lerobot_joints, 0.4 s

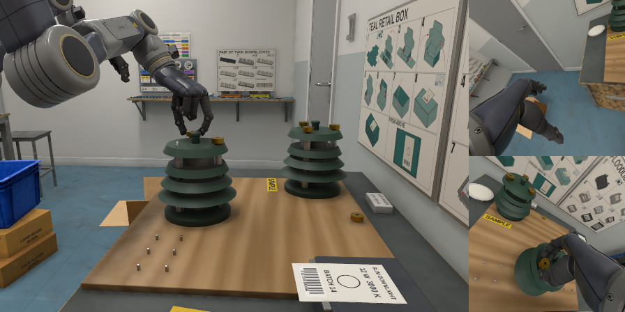R joints 22 24 -62 90 -17 -105 92, 463 -158 188, 0 0 -100, 52 -85 0, 25, tips 16 28 124, 24 68 125, 6 67 125, -10 43 56, -22 42 51. L joints 18 9 0 119 11 -92 -14, 436 274 289, 0 0 -100, -100 0 0, 96, tips 15 12 123, 21 -106 124, 4 -106 125, -13 -107 122, -28 -104 102. Torso joints 759. Base. Camera 67 -813 321, 60 76 -25, 79 -62 0
{"right_j1.pos": 22.3, "right_j2.pos": 23.9, "right_j3.pos": -62.3, "right_j4.pos": 90.1, "right_j5.pos": -16.5, "right_j6.pos": -105.1, "right_j7.pos": 91.9, "right_grip.pos": 26, "right_thumb_x.pos": 15.8, "right_thumb_y.pos": 27.7, "right_thumb_z.pos": 124.1, "right_index_x.pos": 24.2, "right_index_y.pos": 67.6, "right_index_z.pos": 125.1, "right_middle_x.pos": 6.5, "right_middle_y.pos": 66.9, "right_middle_z.pos": 125.0, "right_ring_x.pos": -10.4, "right_ring_y.pos": 43.2, "right_ring_z.pos": 56.0, "right_little_x.pos": -21.8, "right_little_y.pos": 41.9, "right_little_z.pos": 51.2, "left_j1.pos": 17.7, "left_j2.pos": 8.7, "left_j3.pos": 0.4, "left_j4.pos": 118.5, "left_j5.pos": 10.7, "left_j6.pos": -91.6, "left_j7.pos": -14.4, "left_grip.pos": 100, "left_thumb_x.pos": 15.0, "left_thumb_y.pos": 12.0, "left_thumb_z.pos": 123.1, "left_index_x.pos": 21.1, "left_index_y.pos": -105.7, "left_index_z.pos": 124.2, "left_middle_x.pos": 4.0, "left_middle_y.pos": -106.2, "left_middle_z.pos": 125.3, "left_ring_x.pos": -12.6, "left_ring_y.pos": -106.9, "left_ring_z.pos": 121.5, "left_little_x.pos": -28.2, "left_little_y.pos": -104.4, "left_little_z.pos": 102.2, "t1.pos": 758.6, "forward.pos": 0.0, "left.pos": 0.0, "turn_left.pos": 0.0}

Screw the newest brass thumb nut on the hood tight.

{"right_j1.pos": 56.3, "right_j2.pos": 12.4, "right_j3.pos": -80.3, "right_j4.pos": 102.9, "right_j5.pos": -12.9, "right_j6.pos": -78.2, "right_j7.pos": 43.8, "right_grip.pos": 28, "right_thumb_x.pos": 15.3, "right_thumb_y.pos": 26.1, "right_thumb_z.pos": 124.1, "right_index_x.pos": 23.9, "right_index_y.pos": 66.8, "right_index_z.pos": 125.0, "right_middle_x.pos": 6.5, "right_middle_y.pos": 67.2, "right_middle_z.pos": 125.0, "right_ring_x.pos": -10.3, "right_ring_y.pos": 41.1, "right_ring_z.pos": 61.9, "right_little_x.pos": -21.0, "right_little_y.pos": 39.9, "right_little_z.pos": 55.7, "left_j1.pos": 17.8, "left_j2.pos": 8.9, "left_j3.pos": 0.4, "left_j4.pos": 118.5, "left_j5.pos": 10.8, "left_j6.pos": -91.8, "left_j7.pos": -14.4, "left_grip.pos": 100, "left_thumb_x.pos": 15.0, "left_thumb_y.pos": 12.0, "left_thumb_z.pos": 123.1, "left_index_x.pos": 21.1, "left_index_y.pos": -105.7, "left_index_z.pos": 124.2, "left_middle_x.pos": 4.0, "left_middle_y.pos": -106.2, "left_middle_z.pos": 125.3, "left_ring_x.pos": -12.6, "left_ring_y.pos": -106.9, "left_ring_z.pos": 121.5, "left_little_x.pos": -28.2, "left_little_y.pos": -104.4, "left_little_z.pos": 102.2, "t1.pos": 757.6, "forward.pos": 0.1, "left.pos": 0.0, "turn_left.pos": 0.0}
